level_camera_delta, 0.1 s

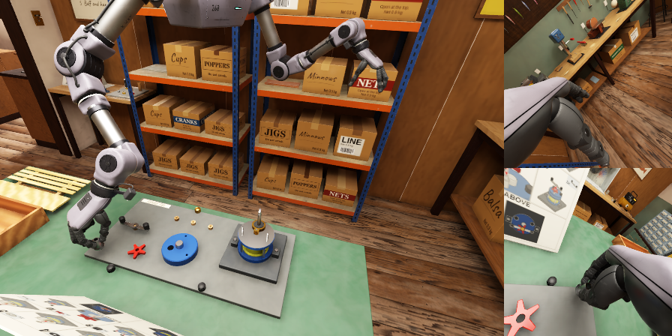R -396 545 456, 0 100 0, -71 -1 -71, 8, tips 15 34 124, 21 57 125, 5 58 125, -12 41 57, -27 39 53. L 472 258 1032, 0 100 0, -83 0 55, 96, tips 15 12 123, 26 -105 124, 5 -106 125, -16 -106 122, -40 -102 103. Base. Camera 612, 2 55 84, 100 -4 0

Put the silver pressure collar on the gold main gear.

R520456502500487500492t501510496i500495498m500495498r500500500l500500499 L500500500 B500500500
